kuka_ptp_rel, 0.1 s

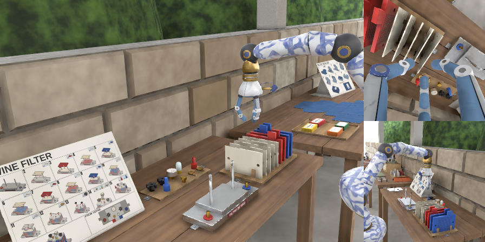R joints -27 29 -20 71 9 81 -82, 560 128 250, 0 -1 -100, -1 100 -1, 34, tips 0 -28 147, 20 12 147, -20 12 147. Torso joints 481. Base. Camera -88 1308 630, 62 -73 -28, -77 -64 -5

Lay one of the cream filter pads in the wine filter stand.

PTP_REL {A1 -0.26, A2 1.62, A3 0.55, A4 0.43, A5 0.25, A6 -2.04, A7 0.60}
GRIP(11.7)
SET_thumb({thumb_x 0.0, thumb_y 2.9, thumb_z -3.7})
SET_index({index_x -14.2, index_y -7.5, index_z -6.9})
SET_middle({middle_x 14.4, middle_y -8.2, middle_z -6.9})
